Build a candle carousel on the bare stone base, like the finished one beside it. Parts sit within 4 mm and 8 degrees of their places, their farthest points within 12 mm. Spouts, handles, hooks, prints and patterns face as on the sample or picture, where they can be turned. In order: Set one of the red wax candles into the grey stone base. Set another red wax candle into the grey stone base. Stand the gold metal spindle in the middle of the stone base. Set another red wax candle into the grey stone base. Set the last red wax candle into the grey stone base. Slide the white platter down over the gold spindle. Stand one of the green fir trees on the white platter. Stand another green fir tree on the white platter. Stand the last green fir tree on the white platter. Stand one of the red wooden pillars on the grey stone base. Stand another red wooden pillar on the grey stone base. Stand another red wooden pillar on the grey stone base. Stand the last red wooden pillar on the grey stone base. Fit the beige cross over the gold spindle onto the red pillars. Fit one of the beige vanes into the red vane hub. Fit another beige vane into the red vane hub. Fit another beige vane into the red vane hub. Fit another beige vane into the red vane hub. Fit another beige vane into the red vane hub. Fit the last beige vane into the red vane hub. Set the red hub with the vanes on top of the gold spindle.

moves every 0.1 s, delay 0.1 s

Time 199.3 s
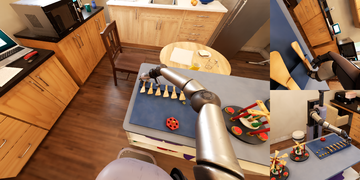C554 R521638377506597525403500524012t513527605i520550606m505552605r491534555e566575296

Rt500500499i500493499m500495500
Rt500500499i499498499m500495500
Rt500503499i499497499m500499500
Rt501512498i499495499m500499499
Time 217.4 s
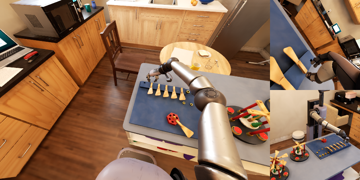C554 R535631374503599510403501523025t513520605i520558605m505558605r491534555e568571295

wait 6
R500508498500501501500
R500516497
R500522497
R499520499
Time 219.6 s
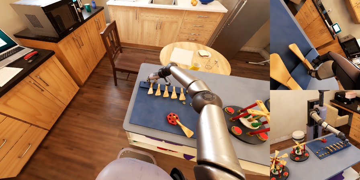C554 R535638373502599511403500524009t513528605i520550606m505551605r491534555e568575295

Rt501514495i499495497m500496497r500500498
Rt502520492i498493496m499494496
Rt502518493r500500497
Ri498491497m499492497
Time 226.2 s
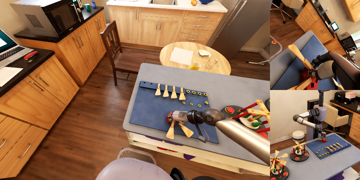C553 R557634299502600507409499542007t513530605i520549605m505549604r491536547e611568226

R500503501
R500503501
hold
hold
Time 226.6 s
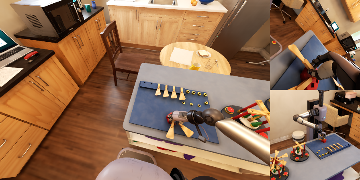C553 R558634299502600507409499542007t513530605i520549605m506549604r491536547e612568227

R499504501t503520492i498489496m499492497
R499507501t503522490i497488495m499491496
R500508501t503523490
R500507501
R500506501
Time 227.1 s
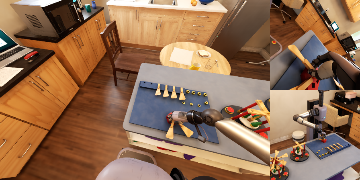C553 R557635299502600507409499541006t513530604i519549605m505549604r491536547e612568227

hold
R500502501
R500499501499499500500
R501498501500494500500
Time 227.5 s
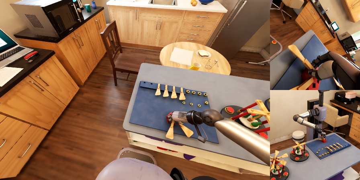C553 R558635299502600507409499541006t513530604i519549605m505549604r491536547e612568227

R503499500500487500500
R504499499500481500500
R505499498500477500500
R504499499500475500500
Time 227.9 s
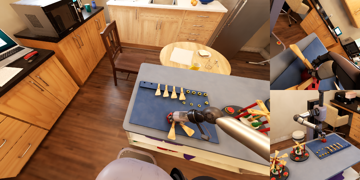C553 R559635298501600507404499528006t513530604i519549605m505549604r491536547e612567229

R505500499500475500500
R505499500500475500500
R505499500500475500500e498496521
R505499500500475500500
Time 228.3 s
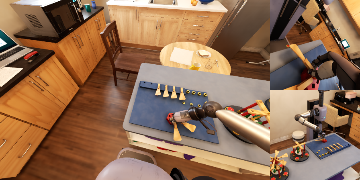C553 R561635298499600507400499499006t513530604i519549605m505549604r491536547e611564235

R505500501500475500500
R505500501500475500500
R504500502500474500500
R504499502499474500500
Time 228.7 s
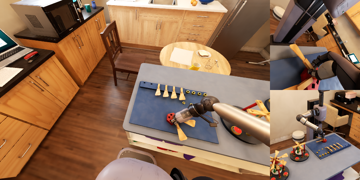C553 R562636298497600507405499470006t513530604i519549605m505549604r491536547e610563242

R504499503499475500500t502523490i499488496
R504499503500475500500
R503499503500476500500
R503500503500479500500
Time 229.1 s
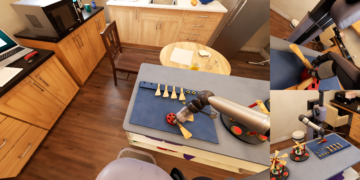C554 R564636299495600505417498444006t513530604i519550606m505549605r491536547e608561250

R502500502500483499500t501517493i499491496m500494497
Rt500506498i500497499m500498499
R500500501500495500500t500499500i500501500m500501500
R499499500500498500500t500498500i499502500m500502500
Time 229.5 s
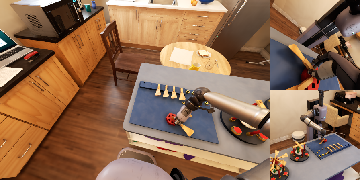C554 R565636300494600504429499430008t513530604i520550605m505550605r491536547e607560255

Rt500497500i499503500m500503500
R499500500i500503500m500503500
Rt500498500i500502500m500502500
Rt500498500m500500501r500499503
R499497500r500499504
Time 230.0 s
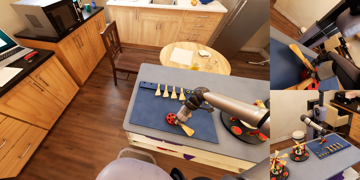C553 R565636300494600504430499429014t513526605i519554606m505553605r491536547e606560256

R499489500r500499504
R498481499i501500500m500501500r500499505
R492482497r500499504
R486490494r500499504
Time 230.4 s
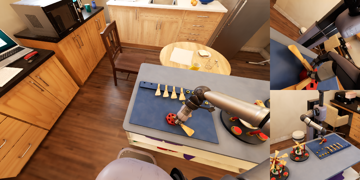C554 R565633300494600504430499429016t513525604i519554606m505553606r491535551e606559255

R487500495
R492507497
R496510499
R498511499
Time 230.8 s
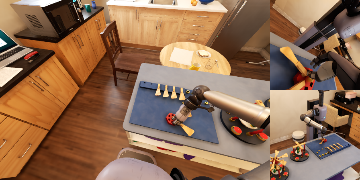C553 R561632298494600504430499429016t513525604i520554606m505554606r491534555e606558255

R499511500
R499512500t499500500
R499510500t499501500
hold
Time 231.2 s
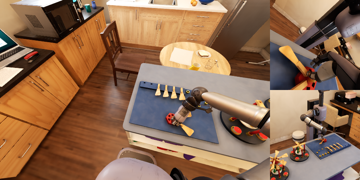C553 R561634299494600504430499429017t513525604i520554606m505554606r491534555e606559256

hold
R499497500499502501500t499495501i500504500m500504500e502503496
R499487504499504501500t499494501e502501495
R497476516500509501500t499493501
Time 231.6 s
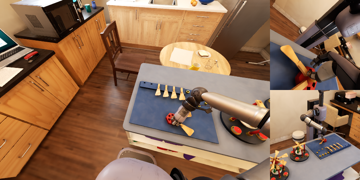C553 R561634299495600505429499430019t512524605i520555606m505556606r491534555e606559256

R495469530500515500500t500497500
R491471544501520500500t501500500
R489477553501522500500
R488484558501523500500
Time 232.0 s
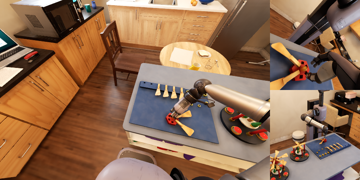C553 R560625309495600506418499443025t512520605i520558606m505558606r491534555e605557258

R488488559501523500500
R487493560501523500500
R487496560502523500500
R487500561502524500500
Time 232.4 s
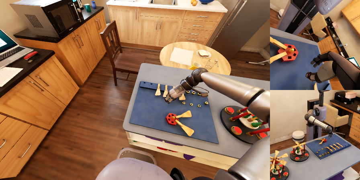C554 R556621329497600507406499466025t513520605i520558606m505558606r491534555e599555268

R487503560502524500500
R487506560501524500500
R487509560501523500500
R487513559502523500500
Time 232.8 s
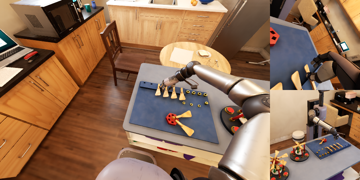C554 R552623349499600509400499493025t513520605i520558606m505558606r491534555e591557279

R488516557502523499500
R490519547502520499500
R493518535501516499500
R496514520501510499500
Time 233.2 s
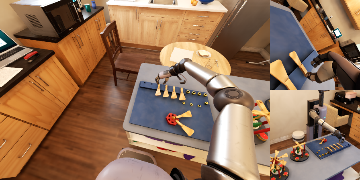C554 R549628367501600510402500518025t513520605i520558606m505558606r491534555e578563290

hold
hold
hold
hold
hold
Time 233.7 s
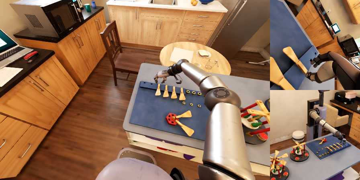C554 R549631371503599510403500524025t513520605i520558606m505558606r491534555e574567293

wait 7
R500507498
R500515497500500501500
R500521497
R500519498
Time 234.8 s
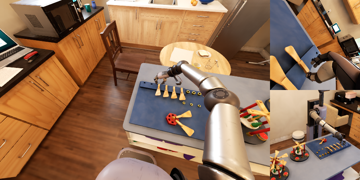C554 R549634370502599510403500524025t513520605i520558606m505558606r491534555e574568293

R499513498
R499506499
hold
Rt500506500i500495500m500495500
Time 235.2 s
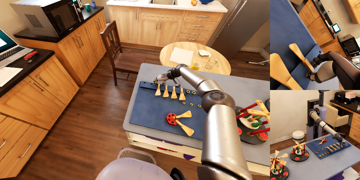C554 R549638370502599510403499524025t513520605i520558606m505558606r491534555e574571293

Rt500507500i500494500m500494500
Rt500507500i500494500
Rt500507500i500493500m500494500
Rt500506500i500493500m500494500
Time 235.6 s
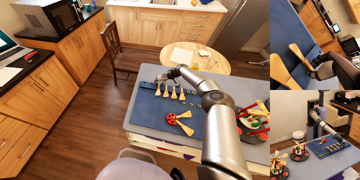C554 R549638370502599510403499524013t513527605i520552606m505552606r491534555e574571293

Rt500506499i499493499m500494499
Rt500506498i499497499m500498499
Rt501513495i498495497m500496497r500500498
Rt502519493i498492497m500493496
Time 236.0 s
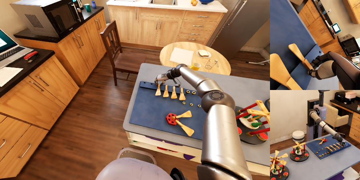C554 R549638370502599510403499524008t513528605i520549606m505550606r491534555e574571293

Rt502519493i498491497m499492496r500500497
Ri498490497
Rr500500498
Rr500500498
hold
Rt502518493r500500498
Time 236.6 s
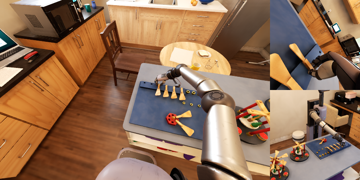C554 R549638370502599510403499524007t512530605i520549606m505550605r491534551e574571293

hold
Rr500501498
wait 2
R499492499r500501498
R499484499
R500481494
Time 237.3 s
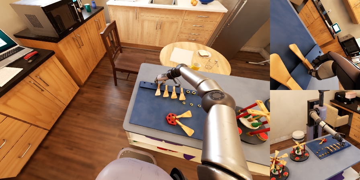C554 R549637370502599510403499524007t512530605i519549606m505550605r491535548e574571293

R502483485e521483488
R504487469e535478477
R505489453499501500500e545474465
R504491439
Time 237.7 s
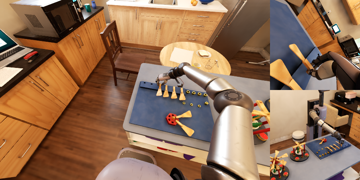C554 R550632364502599510403500524007t512530605i519549606m504550605r491536547e580565289

R502492433
R498494431499501500500
R496496430
R495497430498501501500
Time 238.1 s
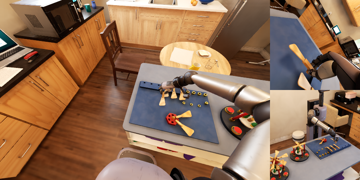C554 R551630343503599510403500526007t512530605i519549606m504550605r491536547e594556275

R496498430
R498498430498500501500
R500499431498500500500
R506500434498501500500
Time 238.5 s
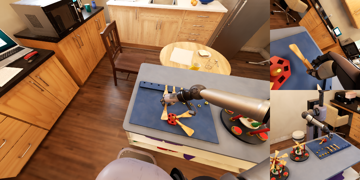C554 R550629320502600509404500527007t512530605i519549606m504550605r491536547e603550258

R512502439498501500500e519512438
R517504452
R519506466498500500500
R514505482
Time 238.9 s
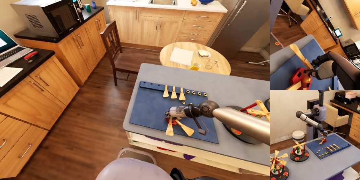C553 R554630301502600508404499528007t512530605i519549606m504550605r491536547e609552239

hold
hold
hold
hold
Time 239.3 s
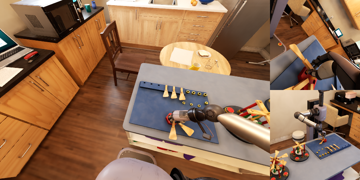C553 R557631298502600506404500528007t512530605i519549606m504550605r491536547e611557232

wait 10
R499500501
hold
hold
Rt501517494i499490496
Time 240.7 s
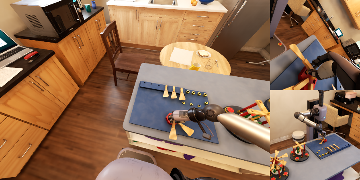C553 R557631298502600506404500528007t512530605i519549606m504550605r491536547e610557232

hold
hold
R501502500499500503500
R502504501499500506500
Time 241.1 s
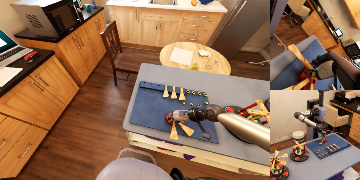C553 R557631298502600506404500528007t512530605i520548606m505550605r491536547e610556232

R502506501
R500506500
R499506500
R498505500
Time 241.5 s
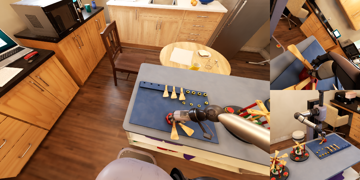C553 R558633298497600505404495528007t511530605i520548605m505550605r491536547e611559232

R499504500
Rt503518493
hold
hold
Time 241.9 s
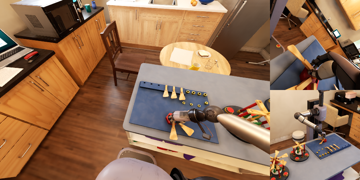C553 R558634298496600505404495528007t512530605i520548605m505549605r491536547e611559233

R499501500
R499499500
R499499499
hold
R498500498
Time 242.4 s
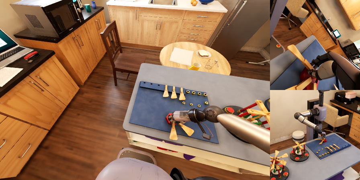C553 R558634298497600505404495528007t512530605i520549605m505550605r491536547e611559232

R498501499
R499502500
R499503501
R500503501
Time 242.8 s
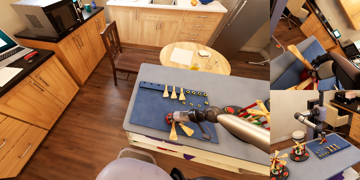C553 R558634298497600505404495528007t512530605i520549605m505550605r491536547e611559232

hold
hold
hold
R500504500t504522491i497489496m500491496
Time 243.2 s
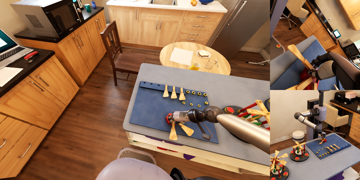C553 R558635298496600505404495528007t512530605i520549605m505549605r491536547e611559233

R500506500t504523490i497488495m500490496
R500507500
R500507501
hold
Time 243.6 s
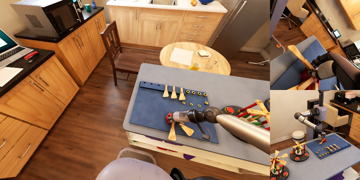C553 R558636298496600505404495528006t513530604i519549606m505549605r491536547e611559233

R500504501
R500500501
R500497501499499500500
R501497501499494500500
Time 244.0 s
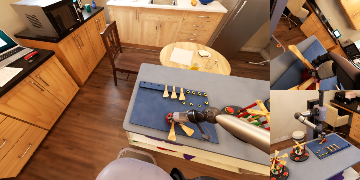C553 R558636298496600505404495528006t513531604i519549606m505550605r491536547e611559234

R503498500500487500500
R504498500500481500500
R505499500500477500500
R505499500500475500500
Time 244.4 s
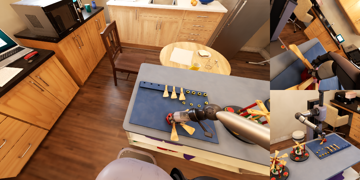C553 R559635298496600504401495513006t513530604i519549606m505549605r491536547e611558236

R505499500500474500500
R505499501500474500500
R506499501500474500500
R506500502500475500500
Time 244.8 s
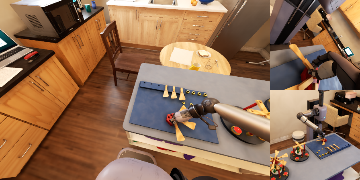C553 R561635298495600503401495483006t513530604i519549606m505549605r491536547e609556243

R505500502500475500500
R505500503500475500500
R504499503500474500500
R504499504500474500500
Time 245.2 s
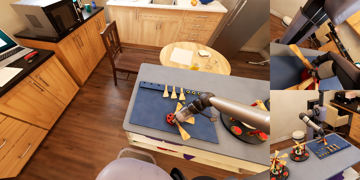C553 R563636298494600501410495456006t513530604i519549606m505549605r491536547e607555251

R504499504500475499500
R504500503500478499500
R503499503500483500500t501517493i499490496m500492496
R501499501500489500500t500506498i500497499m500497499
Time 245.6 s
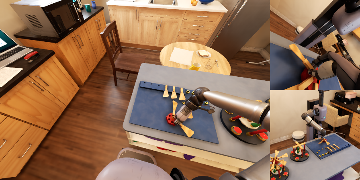C554 R565636299494600500426495433006t513530604i519549606m505549605r491536547e604554259

Rt500499500i500501500m500501500
Rt500498500i499503500m500502500
Rt500497500i499503500m500504500
Rt500497500i499504500m500504500
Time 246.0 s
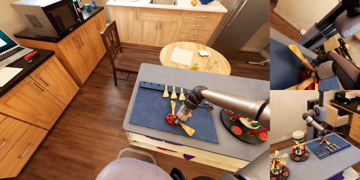C554 R565635300494600499431495428011t513528605i519551606m505551606r491536547e603553261

Ri500503500m500502500
Ri501501500r500499503
R499498500r500498505
R499489500r500498507
